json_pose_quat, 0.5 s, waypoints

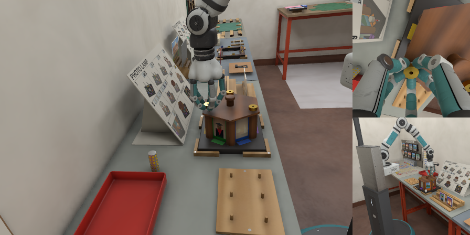R 447 -297 147, 0 0 -100, -63 78 0, 21, tips 0 -19 147, 17 -6 146, 10 15 146, -11 15 146, -17 -5 146. Base. Camera 617 399 502, -8 -87 -48, -98 16 -12
{"arm": {"position": [0.447, -0.297, 0.147], "rotation": [0.001, -0.335, 0.942, 0.002], "gripper": 0.021, "thumb": [0.000, -0.019, 0.147], "index": [0.017, -0.006, 0.146], "middle": [0.010, 0.015, 0.146], "ring": [-0.011, 0.015, 0.146], "little": [-0.017, -0.005, 0.146]}, "base": [0.000, 0.000, 0.000]}

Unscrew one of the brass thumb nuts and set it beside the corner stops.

{"arm": {"position": [0.495, -0.278, 0.148], "rotation": [0.000, -0.002, 1.000, 0.001], "gripper": 0.005, "thumb": [0.000, -0.005, 0.140], "index": [0.000, 0.000, 0.136], "middle": [0.002, -0.001, 0.137], "ring": [-0.002, -0.002, 0.135], "little": [-0.001, 0.000, 0.136]}, "base": [0.001, 0.000, 0.000]}
